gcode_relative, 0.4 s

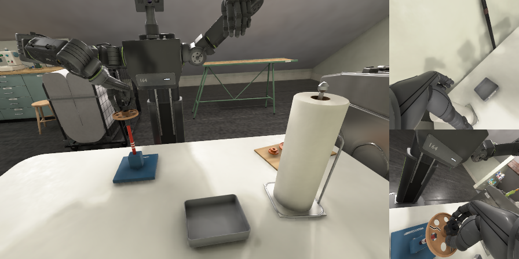R 433 -75 282, 1 0 -100, -63 78 0, 25, tips 9 21 104, 20 59 105, 3 57 105, -8 36 47, -18 35 43. L 495 281 498, 0 0 -100, -100 0 0, 81, tips 13 10 103, 18 -89 104, 3 -90 105, -11 -90 102, -24 -88 86. Base. Camera 1048 160 487, -89 2 -45, 5 100 -4

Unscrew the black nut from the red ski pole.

T1 G91 G1 X0.7 Y-0.6 Z0.3 A-0.3 B0.0 C-43.7 S40.3
T1 M100 (thumb) 2.0 -5.0 0.1
T1 M100 (index) 0.1 7.8 0.2
T1 M100 (middle) 1.4 10.3 1.2
T1 M100 (ring) 0.1 -1.9 6.2
T1 M100 (little) 0.5 -2.1 6.1
T2 G91 G1 X-0.1 Y-0.6 Z0.1
